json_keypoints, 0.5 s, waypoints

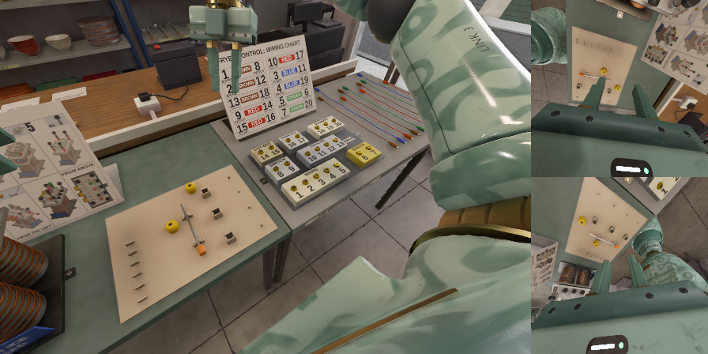R 532 -194 326, -28 27 -92, -70 -72 1, 30. L 514 148 334, 13 -3 -99, 99 5 13, 49. Base. Camera 148 -42 520, 54 -35 -76, -54 -84 0
{"right": {"points": [565.8, -226.2, 436.9, 549.3, -176.0, 326.2, 514.3, -212.2, 326.5]}, "left": {"points": [498.4, 151.1, 453.3, 547.9, 149.3, 338.7, 479.9, 146.1, 330.0]}, "base": [0.0, 0.0, 0.000]}

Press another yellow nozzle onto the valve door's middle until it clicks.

{"right": {"points": [565.7, -226.1, 436.9, 549.4, -175.9, 326.3, 514.4, -212.1, 326.4]}, "left": {"points": [502.1, 43.0, 272.6, 536.7, 75.5, 157.2, 468.7, 66.8, 154.7]}, "base": [0.1, 0.0, 0.000]}
